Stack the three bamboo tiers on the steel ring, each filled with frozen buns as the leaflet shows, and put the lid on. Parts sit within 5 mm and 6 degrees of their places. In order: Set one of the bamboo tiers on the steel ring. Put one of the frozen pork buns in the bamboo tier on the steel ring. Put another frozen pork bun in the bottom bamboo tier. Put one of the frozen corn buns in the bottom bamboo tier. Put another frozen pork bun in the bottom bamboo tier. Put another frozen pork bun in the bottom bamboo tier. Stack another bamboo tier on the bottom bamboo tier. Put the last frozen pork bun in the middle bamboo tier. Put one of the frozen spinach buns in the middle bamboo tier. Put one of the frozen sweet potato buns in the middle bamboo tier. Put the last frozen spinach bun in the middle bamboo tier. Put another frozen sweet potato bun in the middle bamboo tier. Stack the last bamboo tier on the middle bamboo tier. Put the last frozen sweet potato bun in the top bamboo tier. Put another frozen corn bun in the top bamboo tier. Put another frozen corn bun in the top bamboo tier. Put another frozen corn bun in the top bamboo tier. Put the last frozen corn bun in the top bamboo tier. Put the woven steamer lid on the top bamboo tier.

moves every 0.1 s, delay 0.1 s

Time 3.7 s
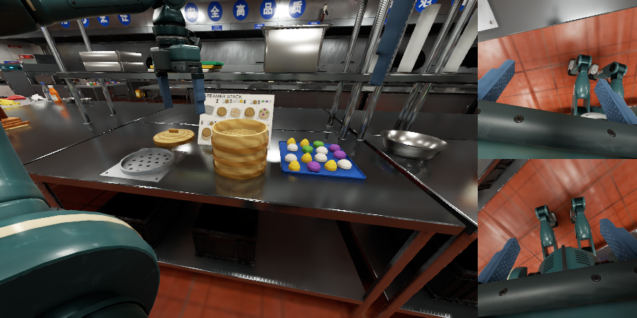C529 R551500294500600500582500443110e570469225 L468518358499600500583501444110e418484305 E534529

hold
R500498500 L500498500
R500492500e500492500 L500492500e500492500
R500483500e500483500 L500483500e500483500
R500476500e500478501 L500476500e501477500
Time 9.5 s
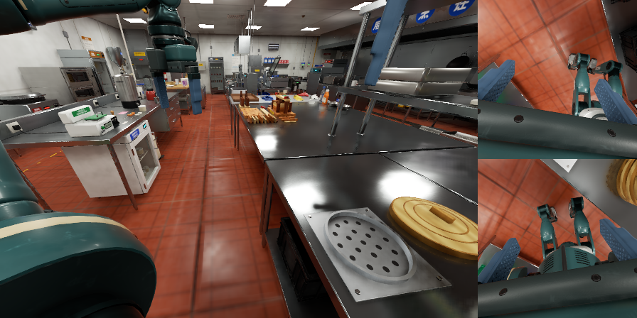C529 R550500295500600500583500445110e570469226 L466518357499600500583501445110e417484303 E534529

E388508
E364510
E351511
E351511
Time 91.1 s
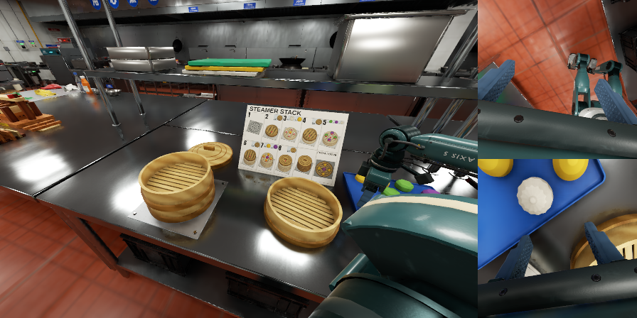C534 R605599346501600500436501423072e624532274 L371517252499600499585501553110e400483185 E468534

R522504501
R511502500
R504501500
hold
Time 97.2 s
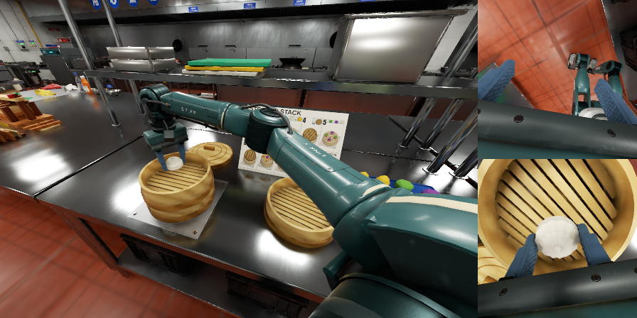C534 R448578365500600499427500432054e516534337 L371517252499600499585501553110e400483185 E468534

hold
R500509500
R500518500
R500525501501500500500
R500526501
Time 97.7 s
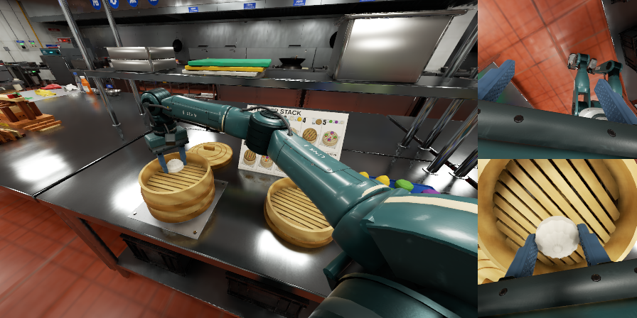C534 R448581365500600500427500432054e517536337 L371517252499600499585501553110e400483185 E468534

R500522500
R500516500
R500510500
R501508500500500500514
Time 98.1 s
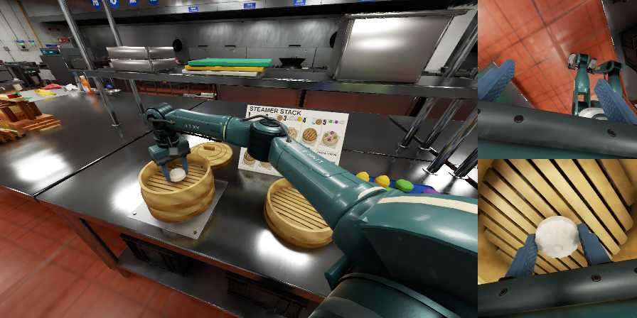C534 R448591365500600500427500432054e518540338 L371517252499600499585501553110e400483185 E468534

hold
R500501500
hold
hold
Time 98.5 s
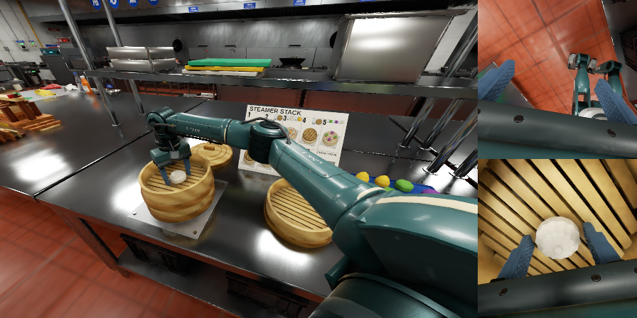C534 R448593365500600500427500432068e518541338 L371517252499600499585501553110e400483185 E468534

hold
R500488500
R502476500
R509464500500500500503
R520462500
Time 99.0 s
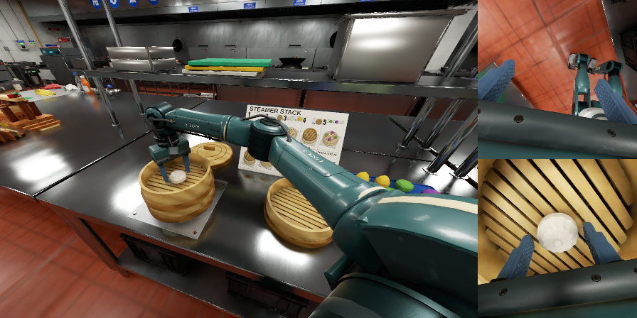C534 R448588365500600500427500432068e518539338 L371517252499600499585501553110e400483185 E468534

R537473501501500501500
R551489501502500502500
R559499501
R559501500501500501500
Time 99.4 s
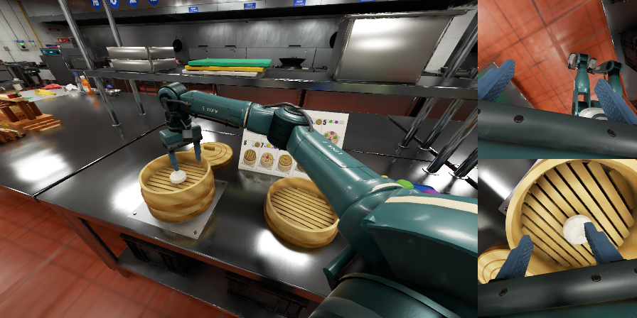C534 R462577365498600503427500432071e534535342 L371517252499600499585501553110e400483185 E468534

R559501499501500501500
R558501499501500501500
R559503500500500501500
R559504500500500501500
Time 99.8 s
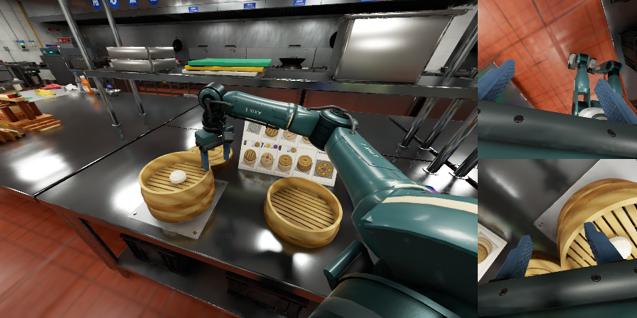C534 R486577365496600505427501432071e559537342 L371517252499600499585501553110e400483185 E468534

R559504500501500501500
R559505500501500501500
R558506500501500501500
R558507500501500501500
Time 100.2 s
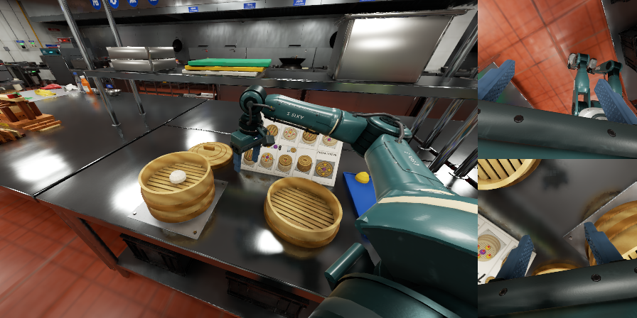C534 R511579365494600507427500432071e583538335 L371517252499600499585501553110e400483185 E468534

R557508500502500502500
R558508500502500502500
R558509500
R557509501501500501500
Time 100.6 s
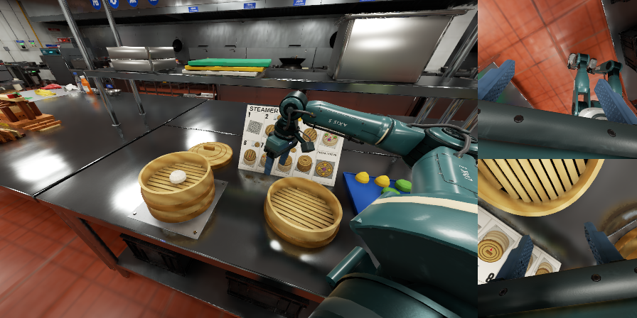C534 R532581365492599509427500432071e603539320 L371517252499600499585501553110e400483185 E468534

R557510501502500501500
R557510500502500501500
R557509500502500502500e522497461
R557509501e517500465
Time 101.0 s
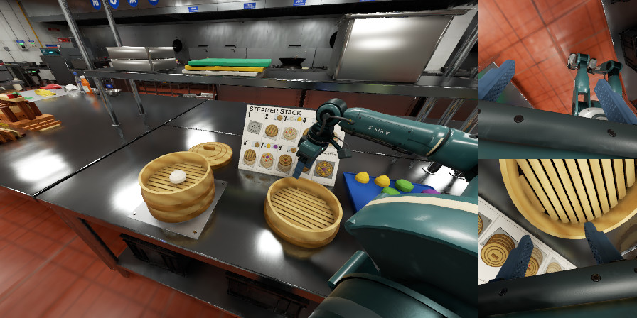C534 R556585365490599511427501432071e615537303 L371517252499600499585501553110e400483185 E468534

R558509501501501501500e513498468
R558510500502501501500e511496469
R558510500502500501500e508496474
R557509500502500502500e506500479
